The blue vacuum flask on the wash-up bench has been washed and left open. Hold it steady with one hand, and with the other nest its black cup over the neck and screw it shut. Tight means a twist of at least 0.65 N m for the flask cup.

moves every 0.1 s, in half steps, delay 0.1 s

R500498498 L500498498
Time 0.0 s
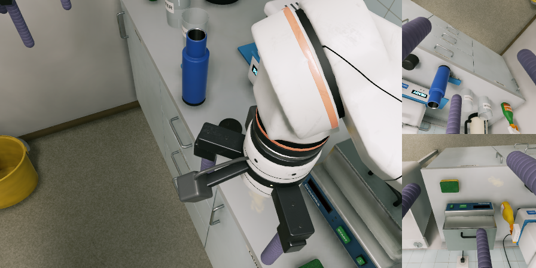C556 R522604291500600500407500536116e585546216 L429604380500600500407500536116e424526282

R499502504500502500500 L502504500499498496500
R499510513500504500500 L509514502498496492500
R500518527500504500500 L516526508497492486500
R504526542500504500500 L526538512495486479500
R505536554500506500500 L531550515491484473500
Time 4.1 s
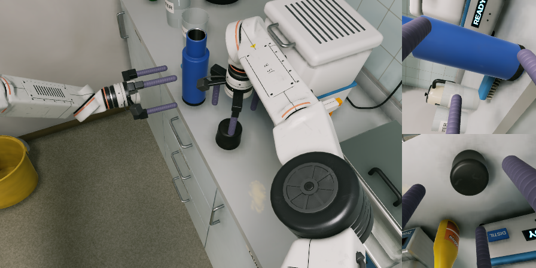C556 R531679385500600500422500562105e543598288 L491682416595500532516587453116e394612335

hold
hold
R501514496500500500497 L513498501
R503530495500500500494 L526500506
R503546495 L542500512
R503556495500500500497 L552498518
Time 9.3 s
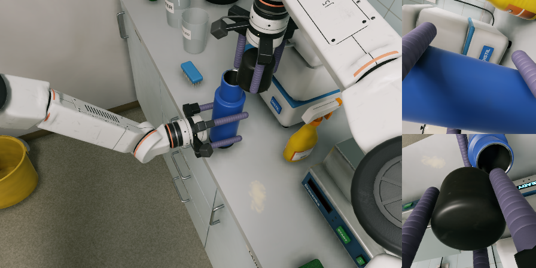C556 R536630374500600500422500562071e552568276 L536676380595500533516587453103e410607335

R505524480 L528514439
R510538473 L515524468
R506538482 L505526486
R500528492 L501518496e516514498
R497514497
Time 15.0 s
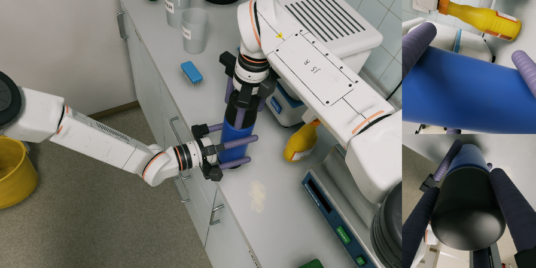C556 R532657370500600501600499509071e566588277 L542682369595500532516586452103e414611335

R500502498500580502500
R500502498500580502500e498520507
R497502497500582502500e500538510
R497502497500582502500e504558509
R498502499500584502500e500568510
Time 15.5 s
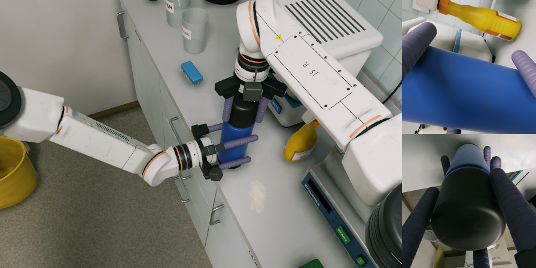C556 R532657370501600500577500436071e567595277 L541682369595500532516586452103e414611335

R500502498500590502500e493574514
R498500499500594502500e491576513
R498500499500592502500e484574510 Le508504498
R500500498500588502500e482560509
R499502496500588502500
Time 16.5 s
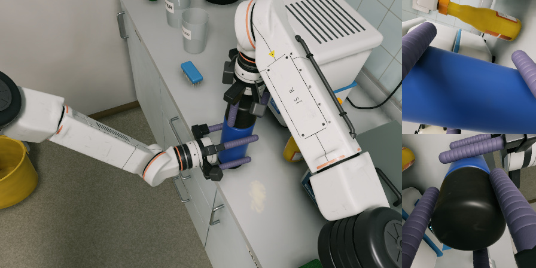C556 R532657370500600500426500433071e563619280 L542682369595500532516586452103e414611335

R499500496500592502500
R499500496500592500500
R500500498500592500500
R500500498500594502500
R500500498500588502500
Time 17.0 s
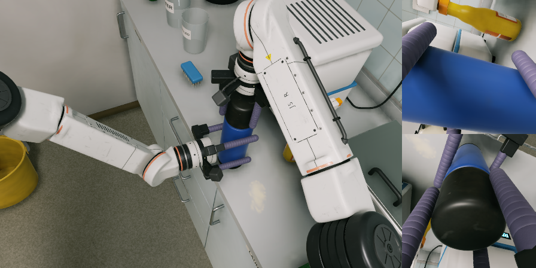C556 R532657370500600500401500515071e561624280 L542682369595500532516586452103e414611335

R499500496500568500500e477524506
R499500496500550500500
R500502498500532502500
hold
L500496500504490499500
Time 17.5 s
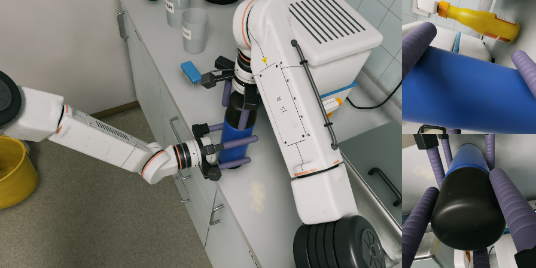C556 R532657370500600500418500557071e557629281 L542682369596500529514586451103e414611335

L500496500504488499500
hold
hold
R500502498500508500527
hold
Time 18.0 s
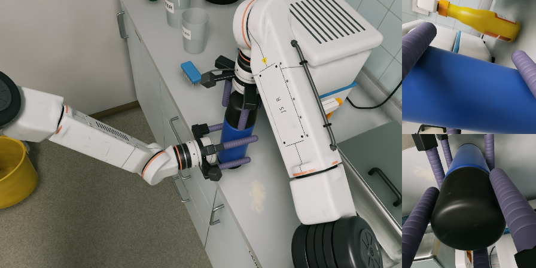C556 R532657370500600500418500557071e557629281 L542682369595500530515586452103e414611335

hold
L501498498
R499494496 L500498498
R499480496500488500500
R501462498500474500500
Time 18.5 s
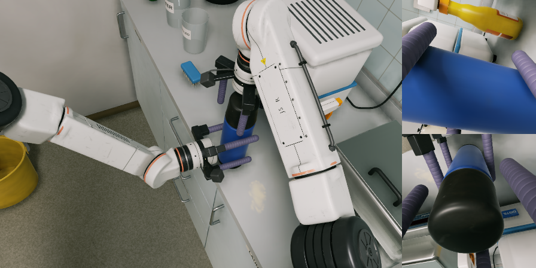C556 R532656370500600500417500556098e557628281 L542682369594500534517587453103e414612335

R501438498500468500500
R499418496500468500500 L500496498
R499402494500468500500 L498482499
R499398488500468500500 L495466505
R495410464500468500500 L483462533
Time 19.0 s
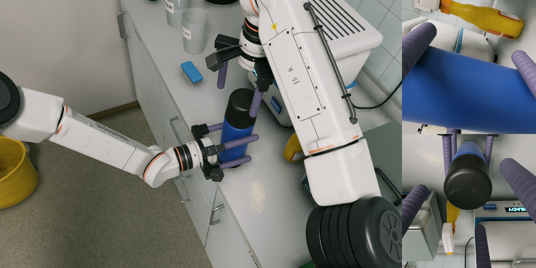C556 R532634369500600500404500528098e559609282 L541679370594500534517587454103e413610335

R494434442502468500500e545452474 L470474561500502500500
R498460443500474500500 L457486585
R499478455499480502500 L453492594e496500501
R496490476499488502500 L452496596
L452496596
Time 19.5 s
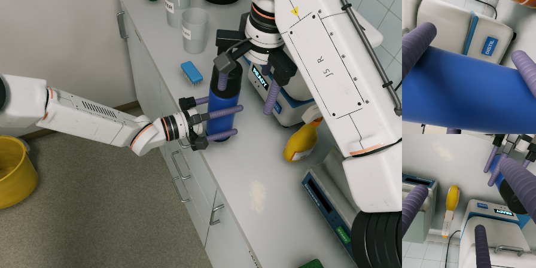C556 R531624357500600501400500506098e570602276 L530676393594499533517587453103e409607335

R499500496 L450498597
L451496594
L454494590
L458496582
L468506561
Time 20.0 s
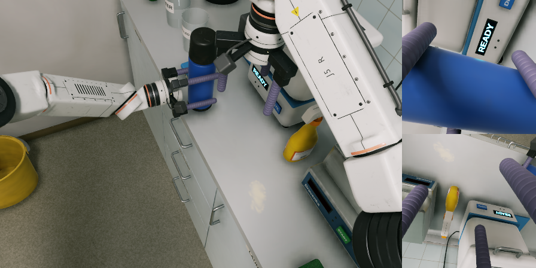C556 R531624357500600500400500506098e570602276 L517676419595500533517587453103e412615335

L480520536
L493524514
L498520500
L501510496
hold
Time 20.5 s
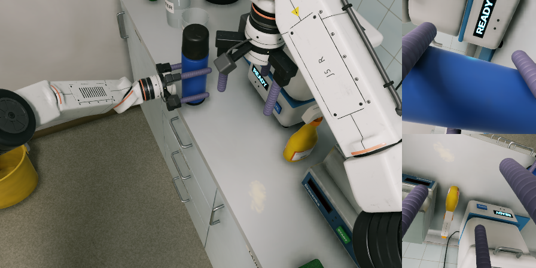C556 R531624357500600500400500506098e570602276 L515682425594500533517587453103e416624333

hold
hold
L499496496500502500500
L499498496500502500513
hold
hold
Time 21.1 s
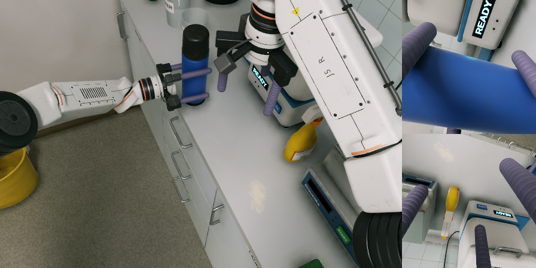C556 R531624357500600500400500506098e570602276 L515682425595500532516586453103e416624333

hold
L499498494
L489498490
L473496484
L449496478e465476507
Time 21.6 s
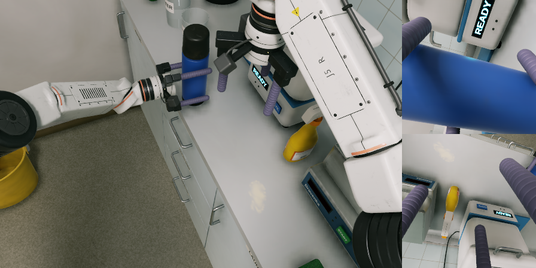C556 R531624357500600500400500506098e570602276 L513683424595500533517587453116e413622334

L429496472e448468505
L416492467
L409488465
L411482466
L421478470
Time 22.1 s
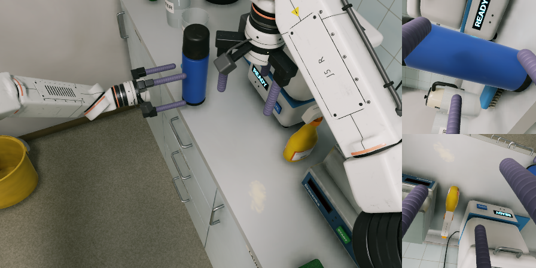C556 R531624357500600500400500506098e570602276 L492681416594500533517587453116e392611334

L438478476
L458484481
L481490488
hold
hold
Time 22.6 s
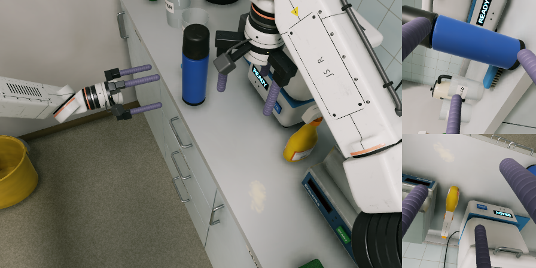C556 R531624357500600500400500506098e570602276 L479678412594500533517587453116e383606332

hold
hold
L500496498
L500496500
hold
hold
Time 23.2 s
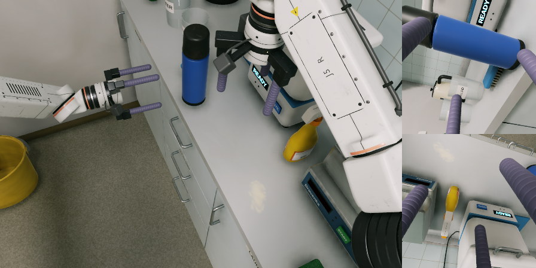C556 R531624357500600500400500506098e569602277 L479677412595500532517587453116e383606332

hold
hold
hold
hold
hold
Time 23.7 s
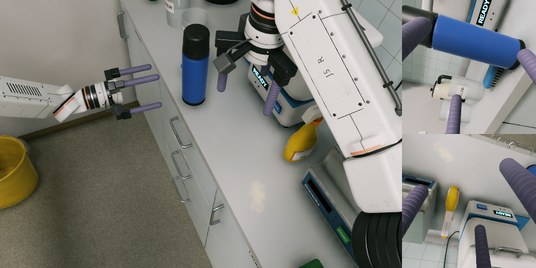C556 R531624357500600500400500506098e570602276 L479678412595500532517587453116e383606332

hold
hold
hold
hold
hold
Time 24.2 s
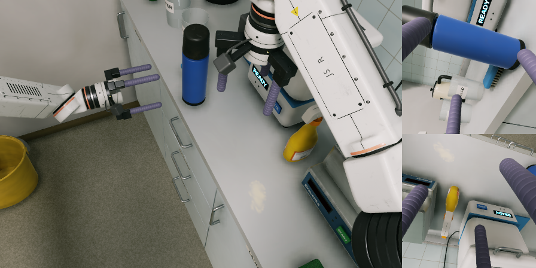C556 R531624357500600500400500506098e570602276 L479678412595500532517587453116e383606332

done
